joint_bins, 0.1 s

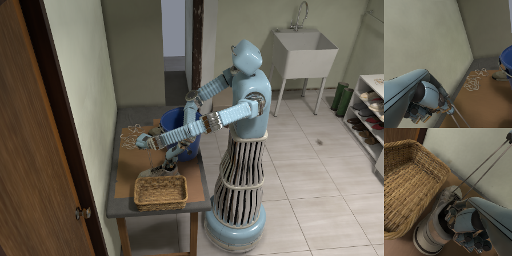R joints 65 8 -80 77 35 -80 92, 466 133 91, -36 2 -93, 93 -8 -36, 0, tips 34 119 86, 32 167 127, 6 63 69, -9 58 63, -21 58 57. L joints 92 59 -117 69 5 35 110, 617 153 279, -19 -22 -96, -70 72 -2, 0, tips 16 -84 125, 19 -93 128, 6 -70 80, -10 -65 57, -22 -62 51. Torso joints 493. Camera 526 1556 1477, -9 -79 -61, -99 10 1

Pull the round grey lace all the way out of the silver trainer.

128 128 128 128 128 128 128 0 128 128 128 128 128 128 128 128 128 128 128 128 128 128 128 138 125 120 127 122 131 137 0 128 128 128 128 128 128 128 128 128 128 128 128 128 128 128 128
